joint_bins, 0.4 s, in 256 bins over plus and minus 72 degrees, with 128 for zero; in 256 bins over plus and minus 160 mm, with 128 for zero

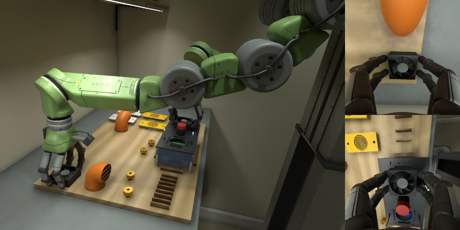R joints -33 -49 82 75 121 136 -20, 353 -62 118, 8 -10 -99, -100 0 -8, 55, tips 18 -35 146, 18 36 146, -18 36 146, -18 -35 146. L joints 6 35 21 31 34 -106 -63, 640 256 38, 0 -1 -100, 0 100 -1, 67, tips 18 42 147, 18 -41 147, -18 -41 147, -18 41 147. Torso joints 802. Base. Camera 277 735 473, 14 -91 -39, -98 -19 10

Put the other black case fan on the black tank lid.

128 128 128 128 128 128 128 85 128 118 130 128 144 131 128 144 131 128 113 131 128 128 128 128 128 128 128 99 128 121 128 128 135 128 128 135 128 128 121 128 128 128 128 128
